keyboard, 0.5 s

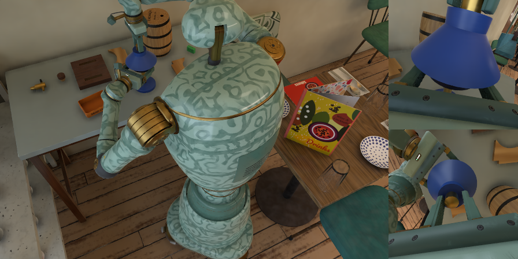R -212 806 1011, 0 100 0, -49 0 87, 36. L -211 912 1009, 44 8 89, 89 0 -45, 90. Base. Camera 1850, 1 81 59, 100 -2 0

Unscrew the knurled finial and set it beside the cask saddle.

R> s1 e61 L> x10
